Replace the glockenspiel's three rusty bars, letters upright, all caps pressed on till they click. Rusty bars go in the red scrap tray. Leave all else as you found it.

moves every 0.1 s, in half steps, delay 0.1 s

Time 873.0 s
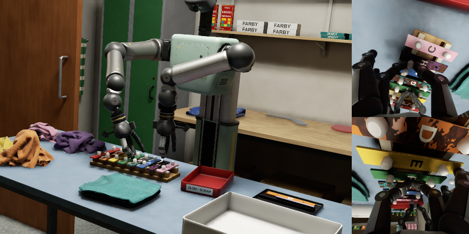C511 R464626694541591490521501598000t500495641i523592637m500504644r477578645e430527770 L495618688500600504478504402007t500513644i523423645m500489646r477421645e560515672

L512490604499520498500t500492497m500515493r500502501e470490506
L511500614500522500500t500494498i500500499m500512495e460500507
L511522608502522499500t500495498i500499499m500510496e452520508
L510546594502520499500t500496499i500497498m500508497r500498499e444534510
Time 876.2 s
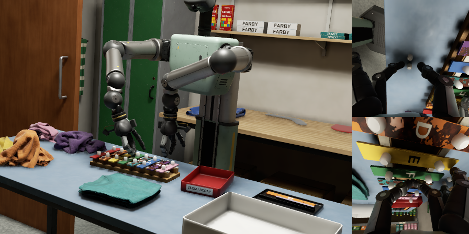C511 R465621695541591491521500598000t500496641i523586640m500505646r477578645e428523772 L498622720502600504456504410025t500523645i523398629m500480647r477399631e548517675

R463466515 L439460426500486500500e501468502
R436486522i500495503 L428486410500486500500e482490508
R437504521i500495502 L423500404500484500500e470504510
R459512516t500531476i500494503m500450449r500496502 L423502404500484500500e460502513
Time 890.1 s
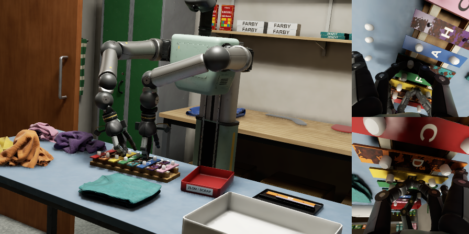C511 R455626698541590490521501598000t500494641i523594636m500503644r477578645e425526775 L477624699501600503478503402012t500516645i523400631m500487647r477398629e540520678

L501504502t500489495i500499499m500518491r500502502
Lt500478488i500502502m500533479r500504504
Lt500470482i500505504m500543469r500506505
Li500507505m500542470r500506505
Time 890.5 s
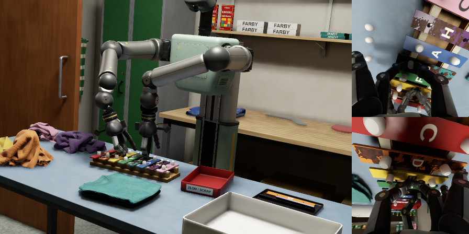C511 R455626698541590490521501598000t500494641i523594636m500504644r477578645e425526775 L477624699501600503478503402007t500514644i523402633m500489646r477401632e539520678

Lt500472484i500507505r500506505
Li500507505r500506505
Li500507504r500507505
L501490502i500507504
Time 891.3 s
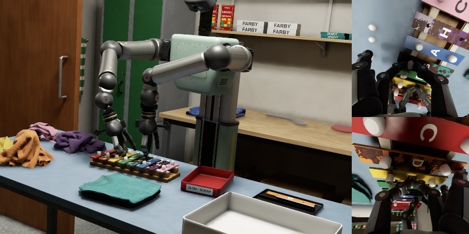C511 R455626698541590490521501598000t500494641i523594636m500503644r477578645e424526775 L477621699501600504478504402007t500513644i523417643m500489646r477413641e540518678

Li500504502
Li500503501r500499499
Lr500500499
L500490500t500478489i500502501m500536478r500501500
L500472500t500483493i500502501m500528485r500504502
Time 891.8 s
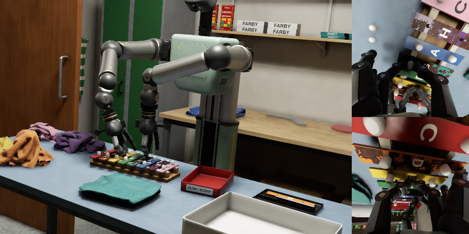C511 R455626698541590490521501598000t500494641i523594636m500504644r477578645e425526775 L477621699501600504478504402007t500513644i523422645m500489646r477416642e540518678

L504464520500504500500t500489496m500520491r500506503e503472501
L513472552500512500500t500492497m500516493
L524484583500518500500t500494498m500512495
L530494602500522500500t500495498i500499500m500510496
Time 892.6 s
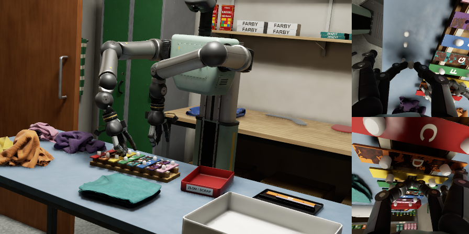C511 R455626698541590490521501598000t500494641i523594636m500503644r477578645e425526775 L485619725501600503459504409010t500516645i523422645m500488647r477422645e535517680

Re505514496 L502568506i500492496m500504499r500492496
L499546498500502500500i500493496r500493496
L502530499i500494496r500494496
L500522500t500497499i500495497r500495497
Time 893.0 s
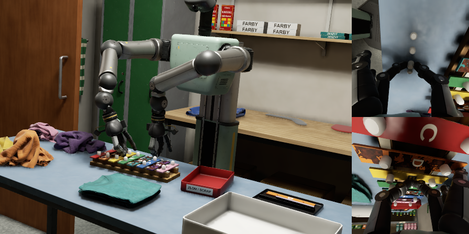C511 R455626698541590490521501598000t500494641i523594636m500504644r477578645e425525775 L486633728502600503454504411011t500516645i523412640m500487647r477412640e531526682

L500516500i500496497r500496497
Li500497498
Lt500498499r500498499
Li500498499r500498499
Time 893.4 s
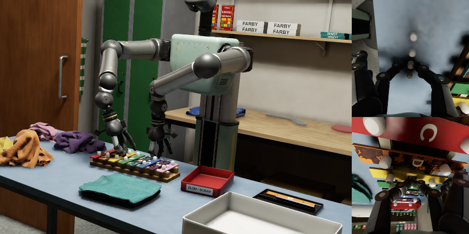C511 R455626698541590490521501598000t500494641i523594636m500503644r477578645e425526775 L486636728502600503454504411010t500516645i523407637m500487647r477406636e531528682

hold
Lt500499500m500502499
L500502500t500500501i500501501m500500501r500501500
Lt500501500m500499500
hold
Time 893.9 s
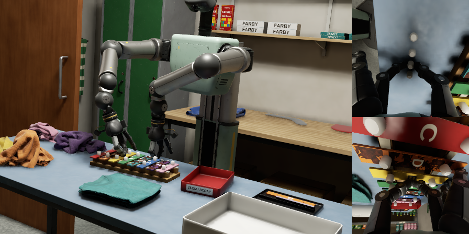C511 R455626698541590490521501598000t500494641i523594636m500503644r477578645e425526775 L486636728502600503454504411011t500516645i523405636m500486647r477406636e531528682

L500500500t500502500i500500499m500499499
Lt500503500i500501500
Lt500507500i500500499m500495499r500499500
Lt500507500i500495496m500494499r500495497
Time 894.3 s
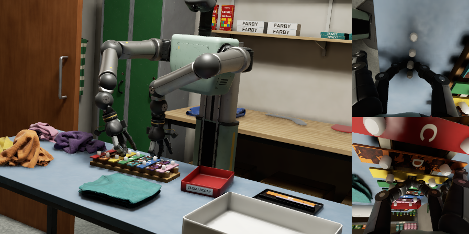C511 R455626698541590490521501598000t500494641i523594636m500504644r477578645e425526775 L486636729502600503454504411014t500517645i523407637m500485647r477407636e531528682

Lt500507500i500493495m500495500r500493495
Lt500505500i500493495r500494495
Lt500504500i500495496r500496496
R504526513t500531478i500497502m500453456r500502499 L499490498i500497497r500497497
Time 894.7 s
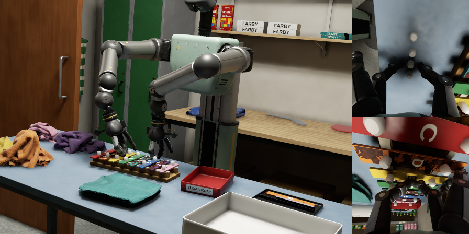C511 R455626698541590490521501598000t500494641i523594636m500504644r477578645e425526775 L486636729502600503454504411026t500524645i523401632m500480647r477401632e531528682

R504508513t500515492i500501499m500472481r500512494 L499472498t500500501r500496496
R504488511t500493501i500505496m500504499r500514492 L500452500503502501500t500497501r500498498
R503470509t500485503i500505496m500516502r500517490 L501436504503504501500t500496500i500499499r500497498
R499454503499500504500i500508493m500516502r500513491 L493428485508512506500
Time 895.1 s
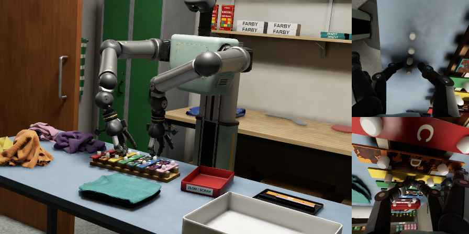C511 R455624699541591491521500598000t500491642i523596635m500505645r477589640e423523777 L486629728502600505453505412027t500524645i523398629m500480647r477401633e533522680

R491452499503500514500r500512491 L475434458517524513500r500496496
R472464486510500528500 L458454426522534520500
R449484473517498545500 L448480402523538524500e563496479
R444494470517498549500 L445498394522538526500e545506485
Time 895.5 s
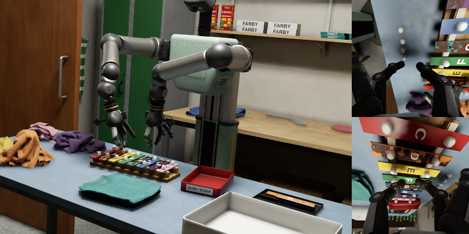C511 R450616698527596495521499598022t500480645i523602629m500519647r477602630e432515770 L479616717493598517436509423025t500522645i523398629m500480647r477398630e547517675

R452494476512500542500 L443502393519536532500e529514492
R469494489507500527500 L450506414513532532500e515518495
R487496498504500513500 L466510442508524525500e502516499
R496498506501500504500 L480510471504514513500e493514498
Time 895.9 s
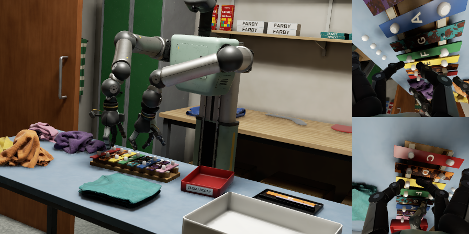C511 R441616693503600504521496598023t500479645i523602629m500520647r477602630e443513762 L468617697481593532419504441025t500522645i523398629m500480647r477398629e552519674

L492506490500504506500
hold
hold
hold
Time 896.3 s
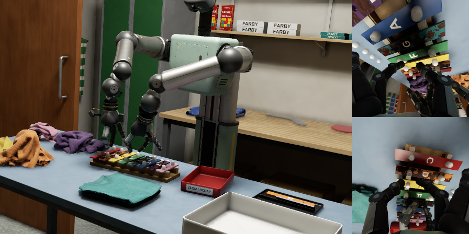C511 R440615693501600504521496598023t500479645i523602629m500520647r477602630e444513761 L465618693477591535416500446025t500522645i523398629m500480647r477398629e552520674

L501500504
L500500506
L501500508
hold
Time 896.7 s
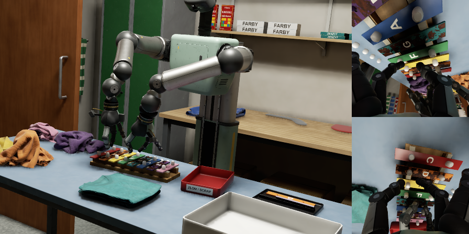C511 R441616693501600504521496598023t500479645i523602629m500520647r477602630e444513761 L466618694477591535416499446025t500522645i523398629m500480647r477398629e552520674

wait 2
Lt500497500m500504500
Lt500495500m500506500
hold
Lt500495500m500506500
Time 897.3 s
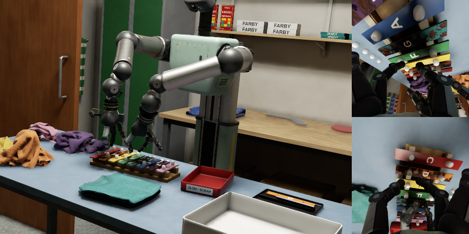C511 R440616693501600504521496598023t500479645i523602629m500520647r477602630e444513761 L466618694477591535416499446018t500519645i523398629m500483647r477398629e552520674

Lt500495500m500506500
Lt500495500m500506500
Lt500495500m500506500
Lt500495500m500506499
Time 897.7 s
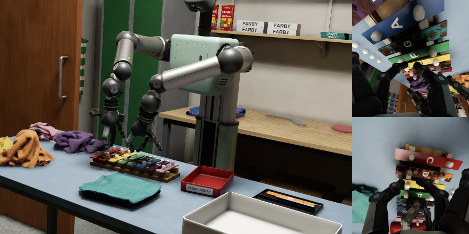C511 R440616693501600504521496598023t500479645i523602629m500520647r477602630e444513761 L466618694477591535416500446007t500514645i523398629m500490647r477398629e552520674

Lt500495500m500506499
Lt500495500
Lt500495500m500502500
Lt500496498i500500501m500507497r500500501
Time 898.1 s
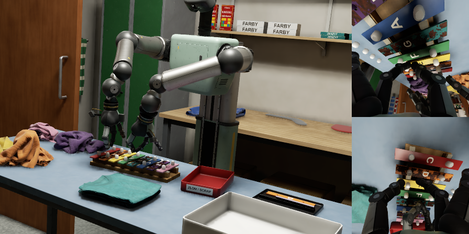C511 R440616693501600504521496598023t500479645i523602629m500520647r477602630e444513761 L466618694477591535416500446000t500509645i523398629m500494647r477398629e552520674

L501506502i500503503m500506497r500504503
L499522503t500497498i500505504m500507497r500505505
L497532503i500506505m500506498r500506505
L499532503i500506505r500506505
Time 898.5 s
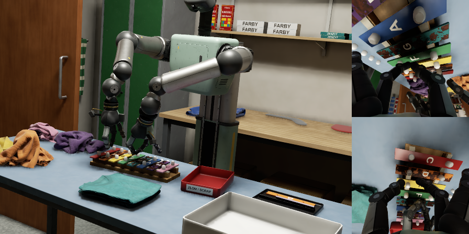C511 R440616693501600504521496598023t500479645i523602629m500520647r477602630e444513761 L465622694477591535416500446000t500509645i523402633m500495646r477401632e551523674

L499526503500500500500i500505504r500503502
L499522504i500506504
L500530506t500484492i500503502m500526485
L501538508t500470481i500504502m500544464r500496497
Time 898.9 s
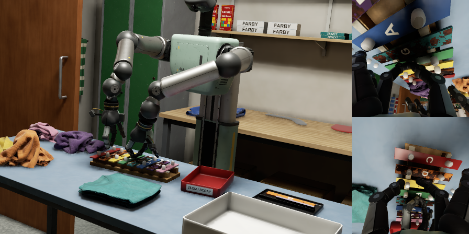C511 R441615694501600504521496598023t500479645i523602629m500520647r477602630e444513761 L465625694476590535416499446000t500507643i523408637m500495646r477408638e550525674

L503542508t500462470i500506504m500552445r500499499
L504542507t500464472m500551447r500501500
Lr500502501
hold
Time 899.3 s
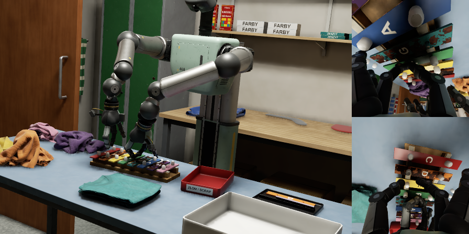C511 R441615694501600504521496598023t500479645i523602629m500520647r477602630e445514761 L464625694476590535416499446000t500505642i523407637m500496645r477412641e549525674

Lr500498499
L508536506r500497498
L508528506i500507504
L508524506
Li500507504
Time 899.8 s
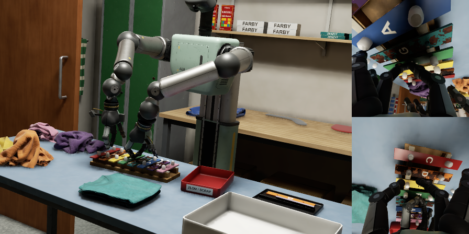C511 R441616694501600504521496598023t500479645i523602629m500520647r477602630e445514761 L464625694476590536416499446000t500505642i523408638m500496645r477414642e549525674

L508524506i500507504
hold
hold
R496514501e501524496
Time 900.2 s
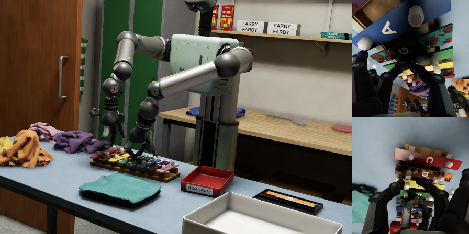C511 R441615694501600504521496598023t500479645i523602629m500520647r477602630e445514761 L464625694476590536416499446000t500505642i523409638m500496645r477414642e549525674

R495528504e499540496 Li500507504
R496538506
R497536503
R501530502
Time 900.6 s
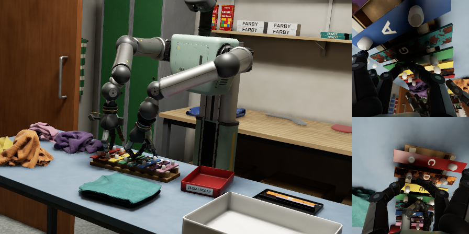C511 R440620694501600504521496598023t500479645i523602629m500520647r477602630e444519761 L464625694477590536416500446000t500505642i523410638m500496645r477414642e549525674

R501522502
R501518502e507526496
R501516502e508526497
Rt500498501
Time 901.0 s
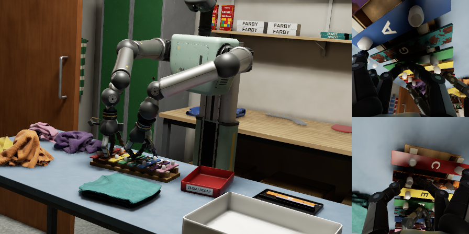C511 R440625693501600504521496598022t500480644i523602629m500520647r477602630e445524760 L464625694477590536416499446000t500505642i523410638m500496645r477414642e549525674

hold
R499514504t500497502
Rt500496502
hold
Rt500495502m500499500
R501508504
R501502504t500494503
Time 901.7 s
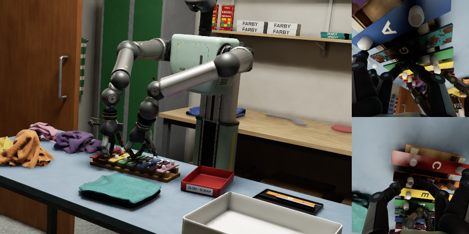C511 R440625693501600503521497598022t500481644i523602629m500520647r477602630e445524760 L464625694477591535416499446000t500505642i523410638m500496645r477414642e549525674

R499500504
R497498505t500494502
R497502505
R497508503
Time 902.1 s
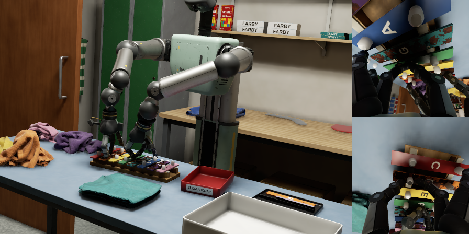C511 R440625694501600504521496598025t500477646i523602629m500520647r477602630e445524760 L464625694477590536416500446000t500505642i523410638m500496645r477414642e549525674

hold
R499508504
hold
hold
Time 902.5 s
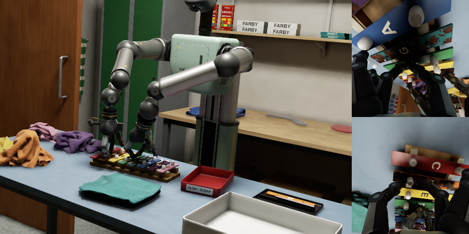C511 R440625694501600503521497598024t500478645i523602629m500520647r477602630e445524760 L464625694477590536416499446000t500505642i523410638m500496645r477414642e549525674

R497506505t500503500m500497500
R496506508t500505500m500495500
hold
Rt500505500m500495500
R500504506t500505500m500495500
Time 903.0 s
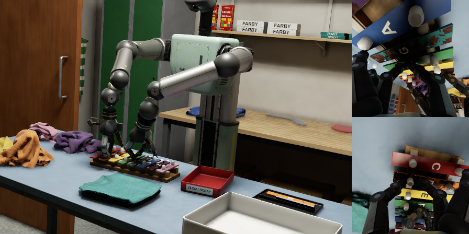C511 R439625694501600503521497598016t500481645i523602629m500515647r477602630e444524761 L464625694477590536416500446000t500505642i523410638m500496645r477414642e549525674

Rt500505500m500495500
Rt500505500m500499500
Rt500501500m500498499
Rt500511495i500497503m500481491r500499501
Rt500522489i500495504m500466480r500496503
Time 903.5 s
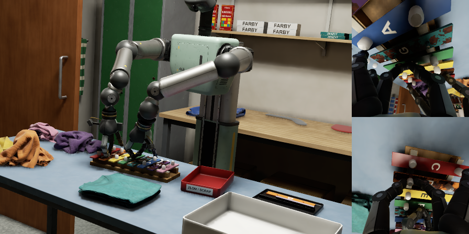C511 R439625694501600503521497598012t500484645i523602629m500513647r477602630e444524761 L464625694477590536416500446000t500505642i523410638m500496645r477413642e549525674

Rt500529483i500494505m500458470r500493506
Ri500494505r500493505
Ri500494505m500459471r500494505
R500488506i500493505r500494505
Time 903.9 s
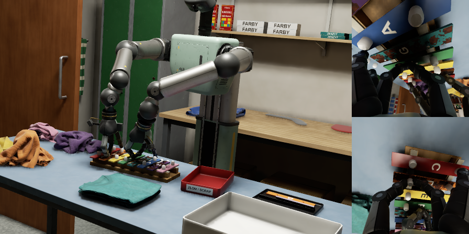C511 R439625694501600504521496598007t500486644i523595635m500511646r477596635e444524761 L464625694477590536416500446000t500505642i523410638m500496645r477413642e549525674

R500478506i500493505r500493505
R499476504i500493504
Ri500493504r500496503 Li500507504
Rt500527485i500493504r500495503
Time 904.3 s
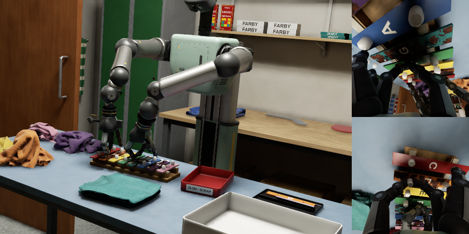C511 R439622694501600504521496598007t500486644i523587641m500511646r477589640e443521761 L464625694477590536416499446000t500505642i523410638m500496645r477413642e549525674

Ri500493504r500496502
Rr500499501
R501500502r500498501
R501490502t500522489i500497501m500465478r500497502
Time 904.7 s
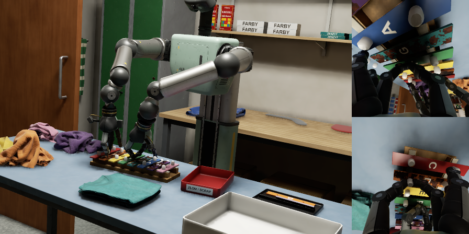C511 R439622694501600504521496598007t500486644i523581644m500511646r477587641e444522761 L464625694477590536416500446000t500505642i523410638m500496645r477413642e549525674

R501472502t500517493m500473485r500498501
R512466517500504500500t500511496i500498501m500481491r500498501
R533474542500508500500t500508498i500498501m500485494
R552486567500510500500t500507498m500489496
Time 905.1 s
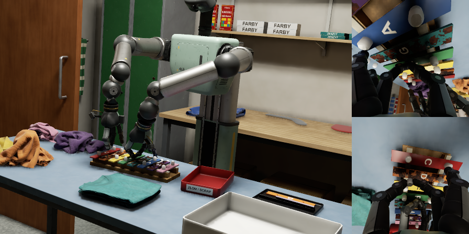C511 R443617698501600504524496597008t500485645i523578645m500511646r477583643e438516765 L464625694477590536416500446000t500505642i523410638m500496645r477413641e549525674

R565494581500512500500t500506498i500499500m500491497r500499500
R574500587500514500500t500505498i500501499m500493497r500500499
R577500590501514497500t500504499i500504498m500494498r500501499
R576500588501514497500i500507497m500495498e475488525
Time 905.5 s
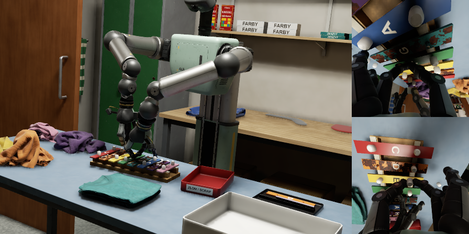C511 R458616716501600503533497594010t500484645i523578645m500512647r477582643e426515774 L464625694477590536416500446000t500505642i523410638m500496645r477413641e549525674

R577502590502514499500t500503499i500508496m500495498r500504498e485478518
R571518584502514499500i500508496m500496498r500505497
R557546569502512499500i500507496r500506496
R539568546501510497500t500503499i500506496r500506496
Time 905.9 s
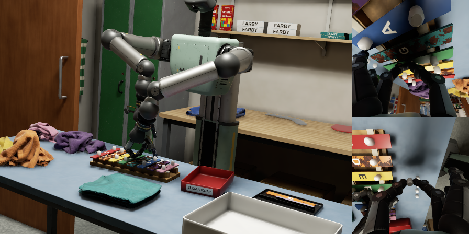C511 R471618732501600503542497591011t500484645i523586641m500512647r477586641e424513777 L464625694477591535416500446000t500505642i523410638m500496645r477413641e549525674

R518576521501506497500i500505497m500496499r500505497e500564494
R502564506502504499500i500504497r500504498e504554494
R499544503i500503498r500503498e506536494
R500526500
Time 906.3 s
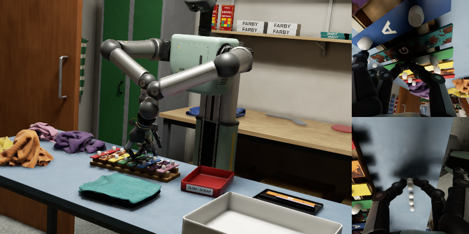C511 R475633736502600504546495589011t500484645i523592637m500513647r477593637e424525776 L464625694477591536416500446000t500505642i523410638m500496645r477413641e549525674

R500522500i500502499r500501499
R500516500
Ri500501499r500501499
hold
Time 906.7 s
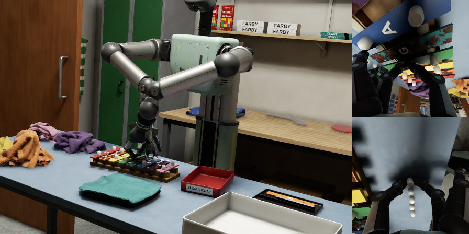C511 R475636736502600504546496589010t500485645i523594636m500513647r477594636e425528775 L464625694477591536416500446000t500505642i523410638m500496645r477413641e549525674

hold
R501506502500500500500t500501500m500498499
Rt500499500m500499500
Rm500501500
